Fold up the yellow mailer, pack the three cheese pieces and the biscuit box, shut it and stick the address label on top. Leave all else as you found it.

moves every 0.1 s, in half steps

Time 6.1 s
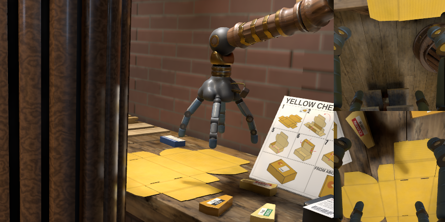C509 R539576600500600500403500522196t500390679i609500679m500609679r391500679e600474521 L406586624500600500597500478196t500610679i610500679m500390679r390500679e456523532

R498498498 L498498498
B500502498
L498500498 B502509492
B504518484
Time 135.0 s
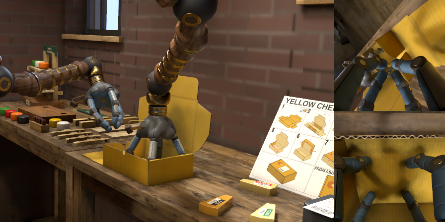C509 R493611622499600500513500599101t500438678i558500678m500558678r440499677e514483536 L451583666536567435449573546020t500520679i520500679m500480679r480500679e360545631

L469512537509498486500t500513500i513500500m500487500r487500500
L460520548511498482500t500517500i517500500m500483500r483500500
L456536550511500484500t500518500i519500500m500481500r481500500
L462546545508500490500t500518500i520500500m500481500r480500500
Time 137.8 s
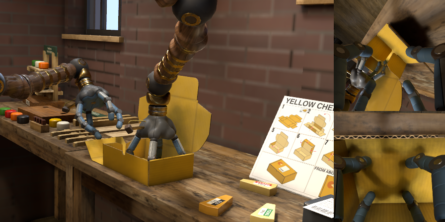C509 R493611622499600501512500599101t500437678i558500678m500558678r440499677e514483536 L445587673545569443457572554097t500557678i560500679m500440679r440500679e356547627

L531488459t500496500
L531496459t500501501
L527502465492500494500t500506502
L521508471490500492500t500510503
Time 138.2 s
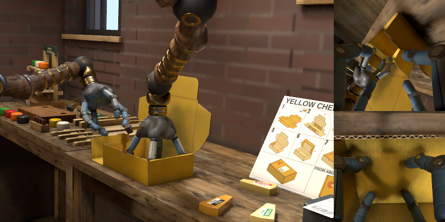C509 R493611622499600501512499599101t500438678i558500678m500558678r440499677e513483536 L450584666546567442458574553088t500548676i560500679m500440679r440500679e357548624

L513508482t500513504
Lt500516504
L502508496t500518504
Lt500520504
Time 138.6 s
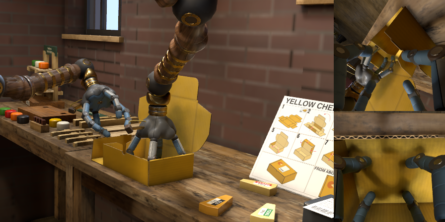C509 R493611621499600501512499599101t500438678i558500678m500558678r440499677e513483536 L452584664547565440460576551088t500548676i560500679m500440679r440500679e357548623

Lt500523504
Lt500525504
Lt500527504
Lt500528504
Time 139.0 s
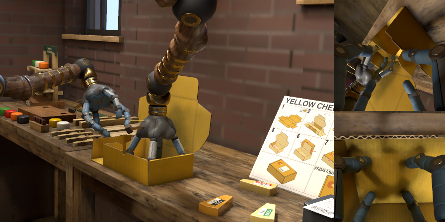C509 R493611621499600501512499599101t500438678i558500678m500558678r440499677e513483536 L452584664547565440460576551090t500550676i560500679m500440679r440500679e357548623

Lt500530504
L498516500t500534504i503500500m500497500r497500500
L494524506t500542502i508500500m500492500r492500500
L490538510496500498500t500551499i513500500m500487499r487500500
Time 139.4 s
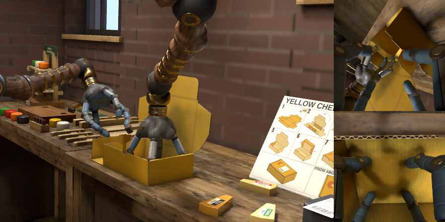C509 R493610621499600501512499599101t500438678i558500678m500558678r440499677e513483536 L451584665547565440460576551093t500550676i562500679m500438679r438500679e357548624

Rr499501502 L488558510494500496500t500561497i516500500m500484500r484500500
L492570504492500494500t500568496
L502574494488500492500t500572499e490502502
L509570484488500490500t500571503
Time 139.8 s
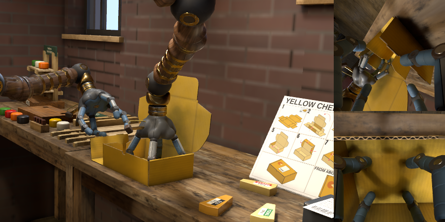C509 R492610621499600501512499599101t500438678i558500678m500558678r440499677e513483537 L448589669548563439461577550097t500539662i577500679m500423679r423500679e356547626

L511556480490500492500t500577508
L515540475
L521528469
L525516463
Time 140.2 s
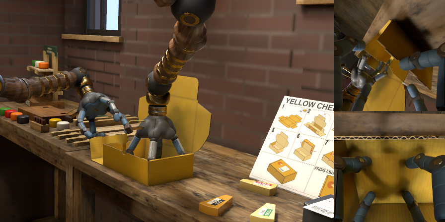C509 R492610621499600501512499599101t500438678i558500678m500558678r440499677e513483536 L449591668549563439461578549097t500539654i577500679m500423679r423500679e355548626

L525498461490502492500
L525482463t500572516
L525472465488500490500t500568513
L527466461486500489500t500565507
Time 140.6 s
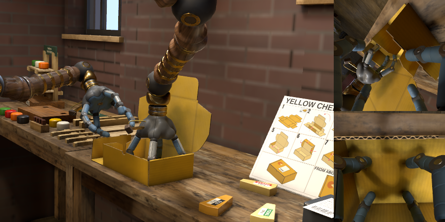C509 R493610621499600501512499599101t500438678i558500678m500558678r440500677e513483536 L454583662550561438463580548118t500560670i577500679m500422679r422500679e356548624

L531466459486502489500t500556501
L532472457484502489500
L530480457484500489500t500534494
L529486459488500490500t500521495
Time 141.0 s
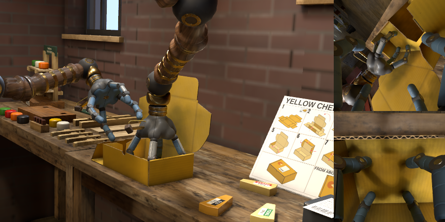C509 R493610621499600501513499599101t500438678i558500678m500558678r440499677e514483536 L461574652553552433468585541158t500600676i577500679m500422679r422500679e357549621

L525490465492500492500t500509498
L515494477t500497501
L496498502t500481505
L477502529500498502500t500473505
